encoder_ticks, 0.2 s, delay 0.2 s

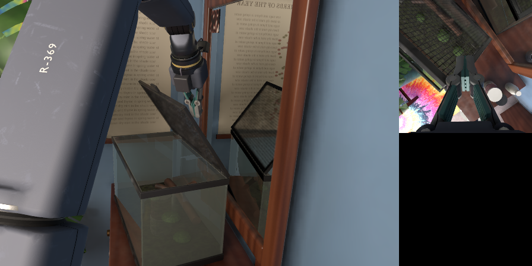R joints -15 28 5 72 -8 50 13, 671 170 1179, 49 9 -87, 17 -98 0, 0. Camera 49 -194 1342, 83 47 -29, 50 -86 4
1872,2367,2101,2870,1952,2621,2193,0

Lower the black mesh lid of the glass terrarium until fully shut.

1792,2323,2077,3049,1902,2497,2303,0
